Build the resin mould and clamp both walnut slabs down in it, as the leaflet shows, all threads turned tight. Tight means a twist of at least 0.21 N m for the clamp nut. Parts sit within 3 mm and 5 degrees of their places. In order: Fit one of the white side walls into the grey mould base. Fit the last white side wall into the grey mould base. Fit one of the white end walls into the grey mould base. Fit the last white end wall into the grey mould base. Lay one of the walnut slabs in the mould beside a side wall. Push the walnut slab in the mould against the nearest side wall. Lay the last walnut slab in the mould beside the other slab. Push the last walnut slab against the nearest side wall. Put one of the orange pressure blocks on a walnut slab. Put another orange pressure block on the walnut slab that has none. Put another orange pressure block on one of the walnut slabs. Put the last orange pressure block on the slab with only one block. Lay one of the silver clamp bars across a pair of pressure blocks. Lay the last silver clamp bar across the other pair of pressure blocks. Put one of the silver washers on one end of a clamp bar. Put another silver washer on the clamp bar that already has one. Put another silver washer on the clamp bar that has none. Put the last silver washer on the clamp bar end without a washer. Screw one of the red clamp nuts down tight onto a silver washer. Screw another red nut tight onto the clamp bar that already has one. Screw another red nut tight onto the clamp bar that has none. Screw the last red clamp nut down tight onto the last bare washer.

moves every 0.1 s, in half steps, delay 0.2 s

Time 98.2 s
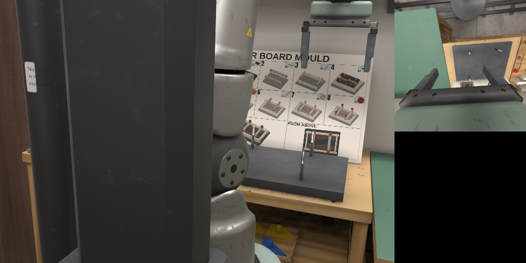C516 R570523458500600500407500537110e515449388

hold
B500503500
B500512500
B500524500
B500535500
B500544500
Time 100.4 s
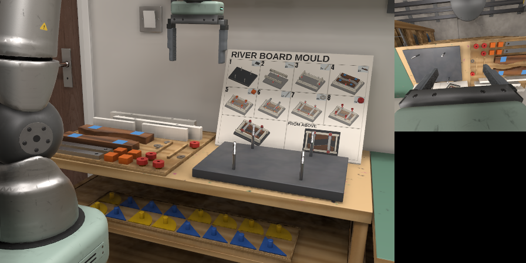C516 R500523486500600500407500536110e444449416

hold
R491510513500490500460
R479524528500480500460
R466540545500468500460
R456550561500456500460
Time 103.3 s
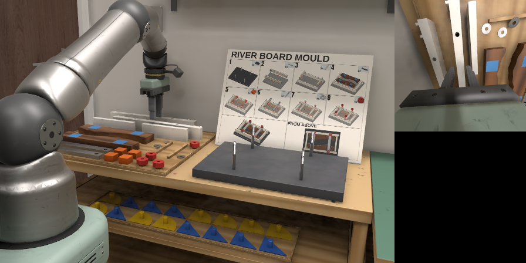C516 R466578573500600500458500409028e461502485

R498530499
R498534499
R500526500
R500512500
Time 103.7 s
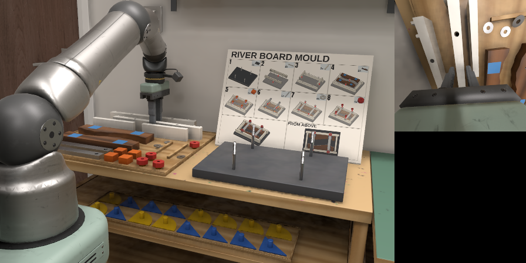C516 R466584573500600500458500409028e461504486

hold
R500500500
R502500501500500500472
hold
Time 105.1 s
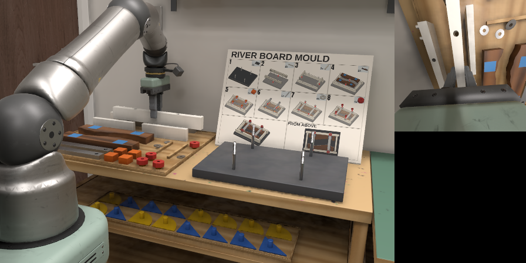C516 R468572570500600500458500409020e461496481

R553468395
R556482389e535426410
R557488388e527436411
R558488390500498500500
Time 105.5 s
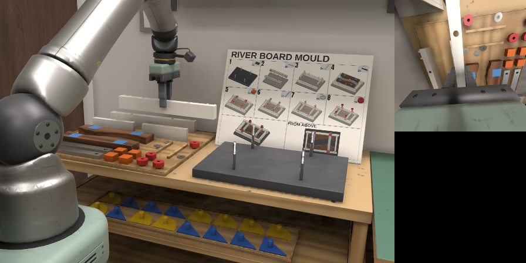C516 R479564548500600500459501409020e468477462

R559488393
R563488393
R569488396497498501500
R571486399
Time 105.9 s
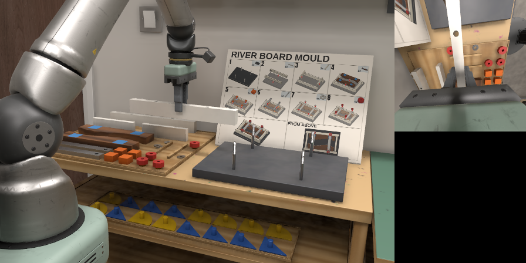C516 R492562524500600501460501408020e471465444

R577486402
R580486404500500500500
R584486410
R588486415500498500500
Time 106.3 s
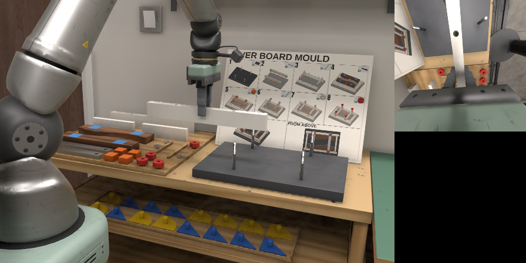C516 R509559501500600500461500408020e471460430

R594486417
R594486420
R588494428498500499500
R577502436
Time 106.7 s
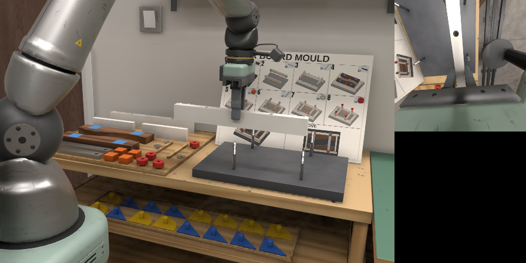C516 R530556483500600501462500407020e475459421

R548514459
R520520483
R504516496
R501508498500498500500
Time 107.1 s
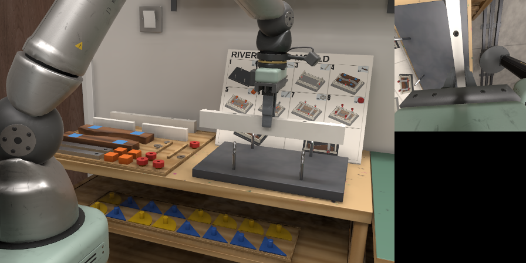C516 R541559473500600500462500407020e480461419

hold
hold
hold
hold
R500502500
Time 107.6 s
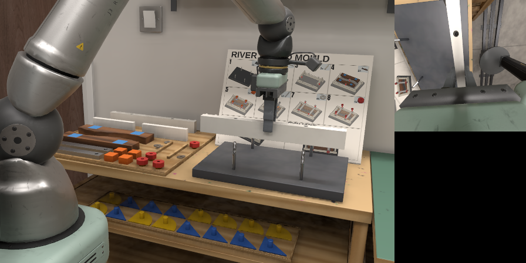C516 R541560473500600500463500407020e480462419

R500506500
R498510499
R498510499
R500508500
R500508500
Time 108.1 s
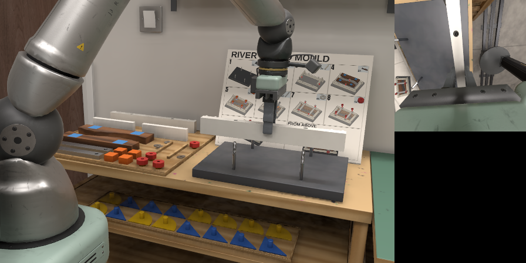C516 R541562473500600500463500407020e481462419

R500510500
R500510500
R500510500
hold
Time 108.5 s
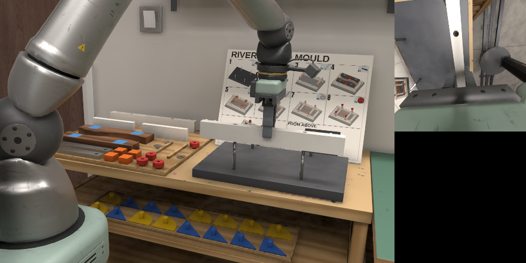C516 R541564473500600500463500407020e482463419

hold
hold
R500516500
R500536500
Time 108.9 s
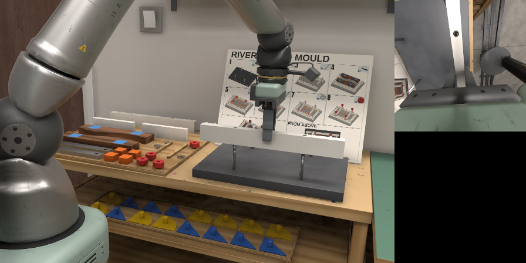C516 R541565473500600500463500407020e482463420

R500552500
R499558497
R499552497500502500500
R499536497
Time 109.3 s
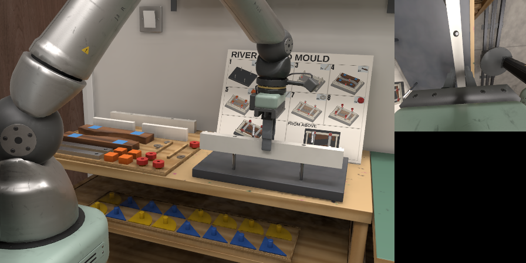C516 R541574473500600500463500407020e487466421

R498518499
R500508500500500500500
hold
hold
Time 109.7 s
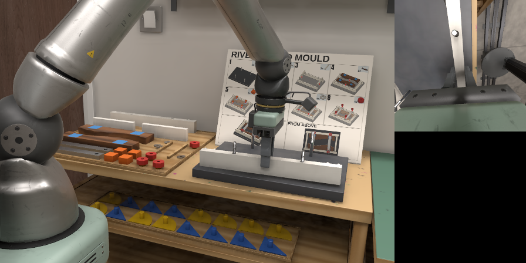C516 R541581473499600500462500407020e489469422

hold
R501502498499500497510
hold
R500500500
hold
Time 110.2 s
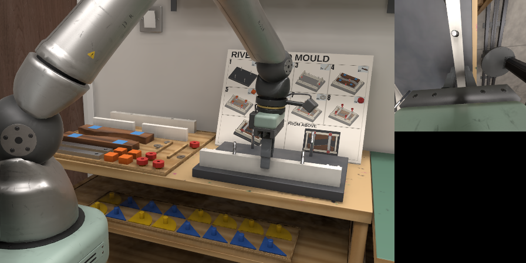C516 R541582472499600501462500407030e489469422

R500488500
R500470500
R495444506
R486420518
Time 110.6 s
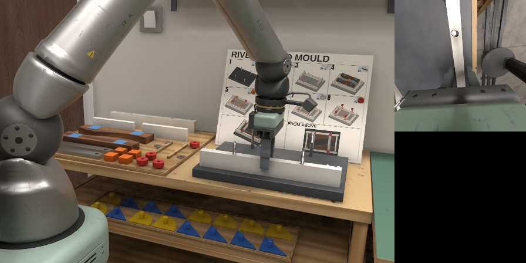C516 R541580472500600500462500407030e488467422

R470424545501500498500
R448452577
R434480599503500499514
R431498604
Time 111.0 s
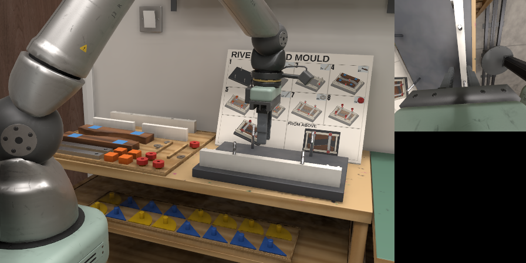C516 R536565480501600501462501407030e480462423

R430508603503500499500
R430512603503500499500
R430510603503500499500e499520551
R429510605504500500500
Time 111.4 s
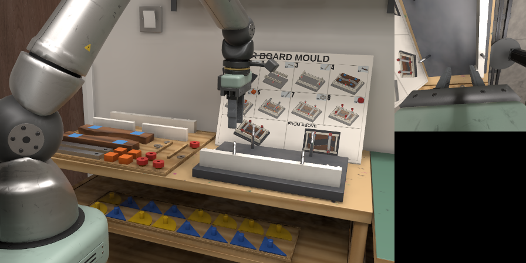C516 R520564503502600503462503407044e477465435

R430508603504500500500
R430508603
R429510605503500499500
R430510606504500497500
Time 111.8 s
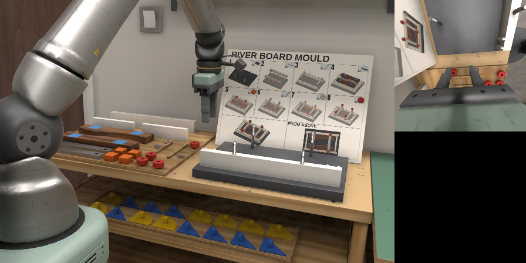C516 R507566523502600505462505408044e477469444

R430508603505500498500
R430510603
R431510604503500499500
R431510604504500497500
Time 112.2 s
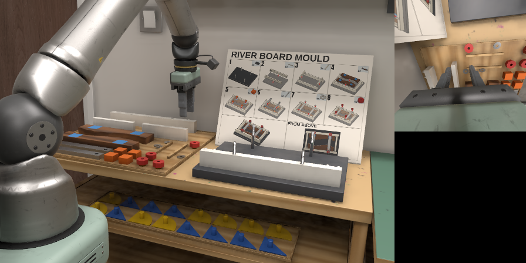C516 R489568550503600507462508408044e471480464

R430508603505500498500
R430508603
R436512595503500499500
R449516579504500497500
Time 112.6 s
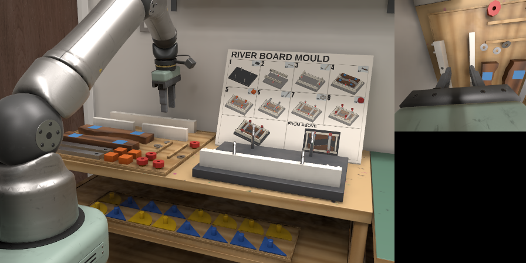C516 R473570573504600509462510408044e461497482

R458516566
R470522545
R484532523
R498520508503500499500
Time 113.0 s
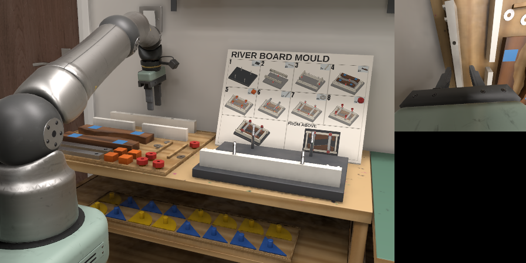C516 R462574590505599510462511408044e450519494

R501508503
hold
hold
hold
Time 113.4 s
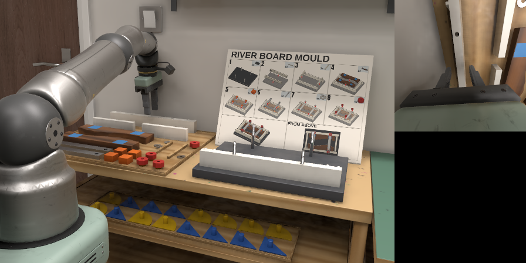C516 R461577591505599511462512408044e449520495

hold
R502500501
hold
hold
hold
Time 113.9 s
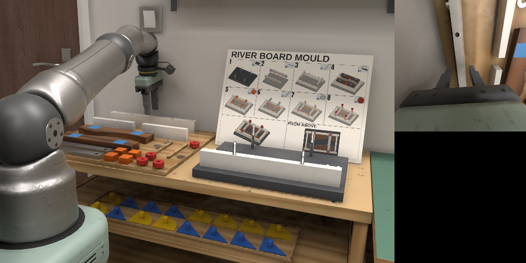C516 R461578592505599511462512408044e449521495

R500514500
R502530501
R502544501
R500546500
R500532500
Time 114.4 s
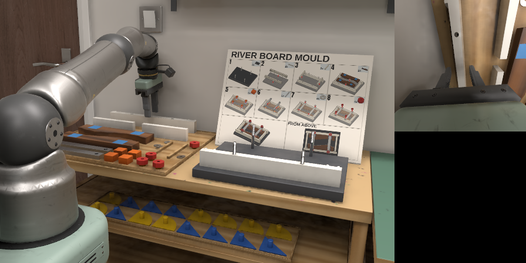C516 R461582592505599511462512408044e450522495

R502514501
R500504500
hold
hold
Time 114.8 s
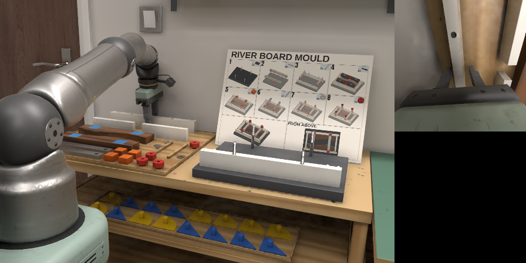C516 R461588592505599511462512408044e451523495

R500500500500500500460
R500500500500500500460
R500500500500500500460
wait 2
R500500500500500500461
R500504500
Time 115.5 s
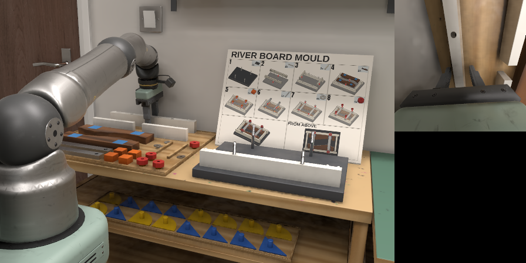C516 R461588592505599511462513408024e451523495

hold
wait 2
R500484500
R501460498500500500500
R504422488502506501500
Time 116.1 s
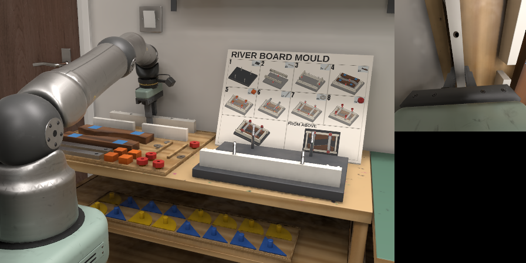C516 R461587592505599511462512408020e451522495

R509402473501512503500
R516422452500522504500
R518456433500532504500
R522470421500536504500
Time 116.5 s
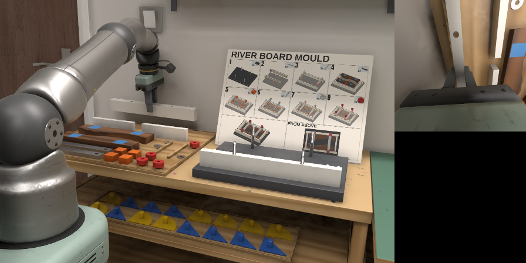C516 R462571587505599512456512411020e454506489

R526474405499544506500
R531480386499552506500
R534482376499558506500e513406408
R535482374499558506500e505418411
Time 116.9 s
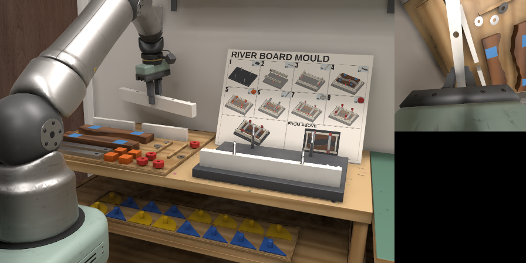C516 R468565568504599511429510430020e459481472

R534484376496558507500
R534482376496558507500
R536482377499558506500
R539482379499560506500
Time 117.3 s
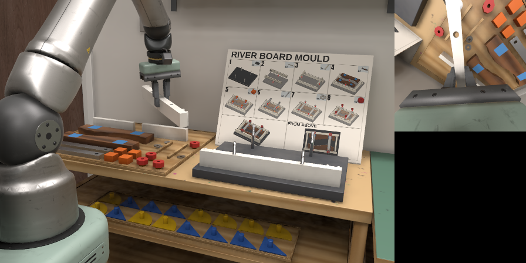C516 R476561540504600509405506469020e458464451

R547482385497564505500
R557484397497566505500
R568486415497568505500
R578490439497570505500
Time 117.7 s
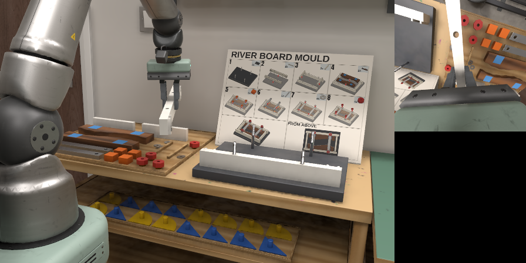C516 R485558514503600507402502517020e453455435

R588494468499570506500
R597494491500570504500
R606496511498570504500
R609498524498570504500
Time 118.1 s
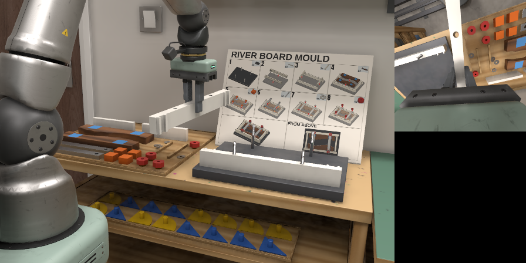C516 R503556502501600505425498566020e457456435

R612500528499570502500
R612500528497570501500
R612500528497572501500
R612500528500570500500
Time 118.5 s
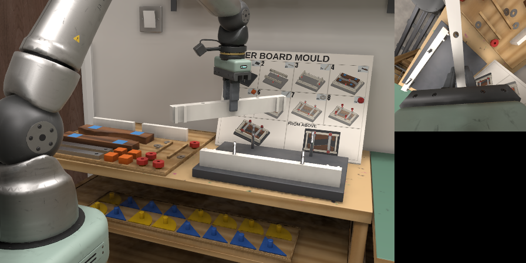C516 R528556507501600502472498596020e470467447

R605502527500566500500
R595510526498560499500
R562520516498538499500
R527524505501516498500
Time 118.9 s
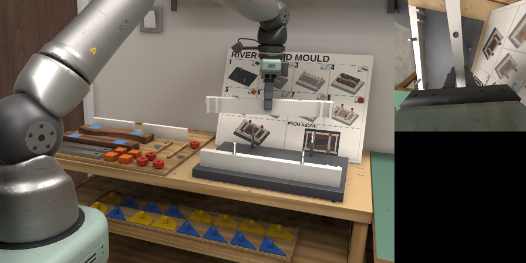C516 R552556513500600500525500597020e484484458

R508516502
R501510503500502500500
hold
R500498500
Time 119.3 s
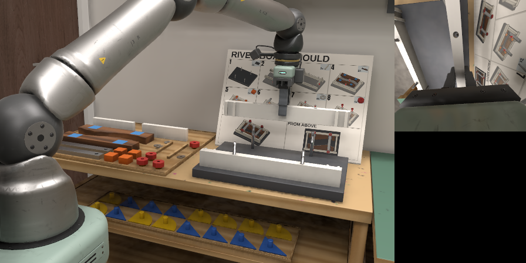C516 R558561514500600500537500593020e487489460

hold
hold
hold
R500502500
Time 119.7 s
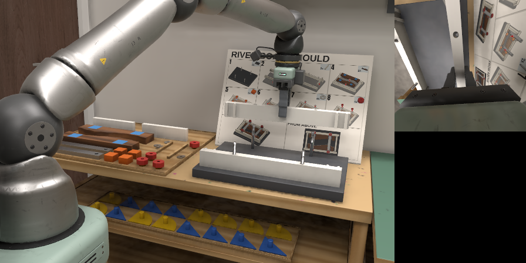C516 R558561514500600500538500593020e487489460

R500506500
R498508499
R498508499
R500508500
R500510500
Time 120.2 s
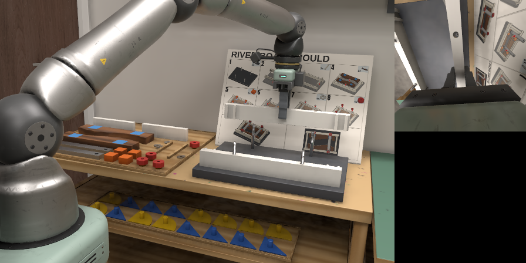C516 R558563514500600500538500593020e487489460

R500510500
R500510500
R500508500
R500506500
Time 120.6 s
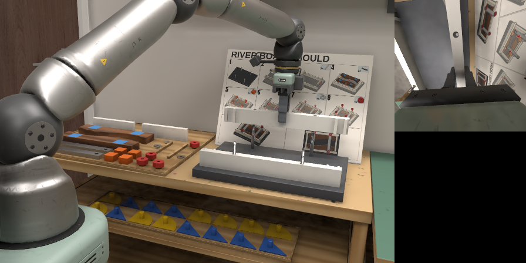C516 R558565514500600500538500593020e488490460

hold
hold
hold
R500516500
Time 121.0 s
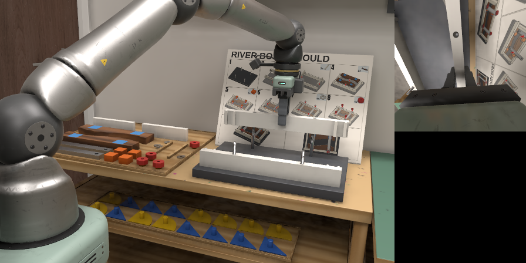C516 R558567514500600500538500593020e488490460

R500534500
R500552500
R500558500
R500552500
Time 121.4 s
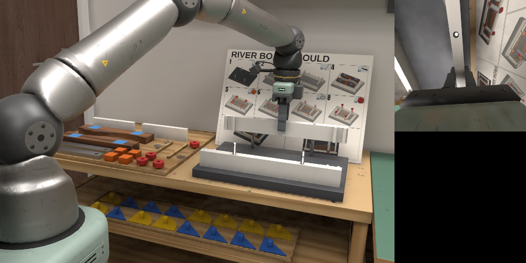C516 R558574514500600500538500593020e489492462

R500538500
R499520502
R500506500
R500500500
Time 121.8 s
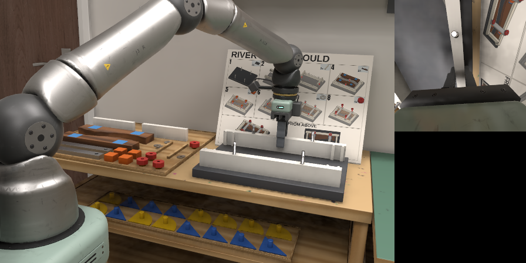C516 R558583515500600500538500593020e490495463

hold
hold
R500500500500500500510
R500500500500500500507
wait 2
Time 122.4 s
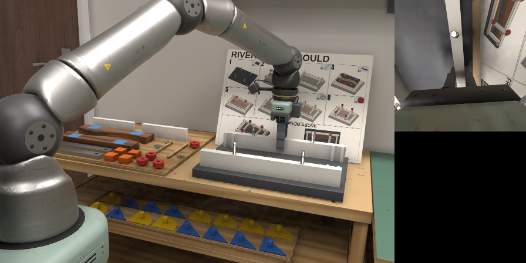C516 R558583515501600500538500593030e490495463

R500490500
R500472500
R494448504
R484424510
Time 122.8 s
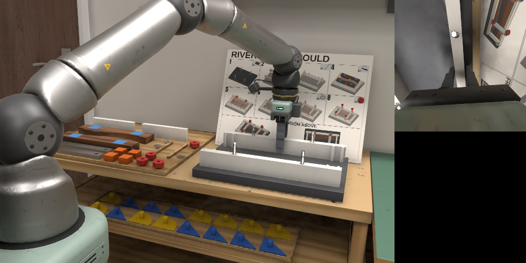C516 R558581515500600500538500593027e489494463

R460424522
R426448539
R402478551
R395500557
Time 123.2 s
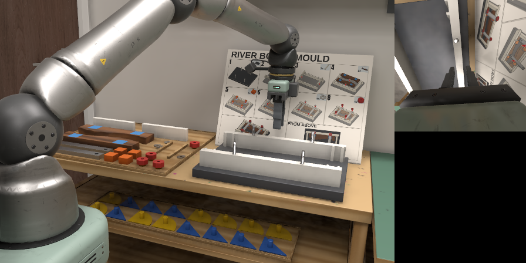C516 R552567518501600500538500593027e482486462

R395510557
R395512557
R395512557
R395512557e458494517
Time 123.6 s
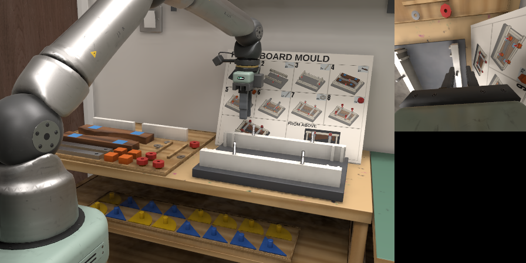C516 R528567531501600500538500593027e469481467

R393512556
R396512555
R394512558
R395512557
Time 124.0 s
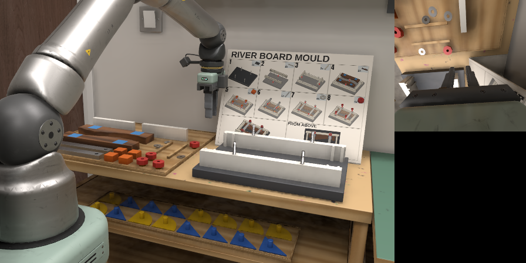C516 R505569543501600500538500593027e459481471

R400516552
R410520549502500501500
R434526536
R466530519
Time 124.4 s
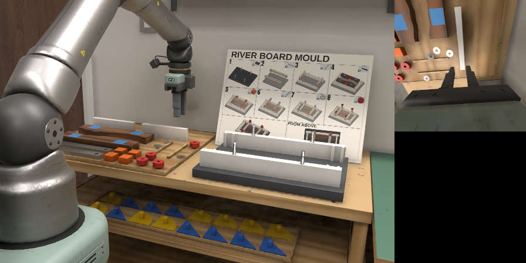C516 R482573556501600500538500593027e449484477

R488526505
hold
hold
hold
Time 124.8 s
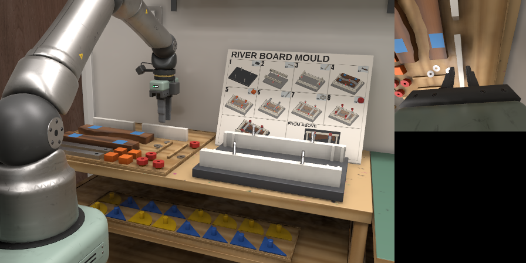C516 R475578559500600500538500593027e447487480

R502516501
R501532498
R501542498
R500544500
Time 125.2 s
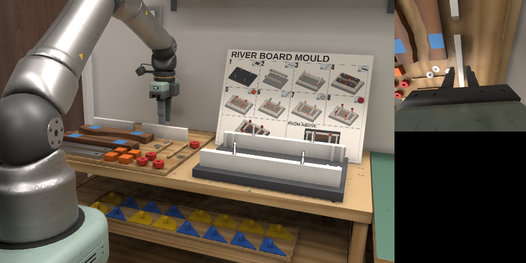C516 R475581559500600500538500593027e447488480

R500534500
R500516500
hold
hold
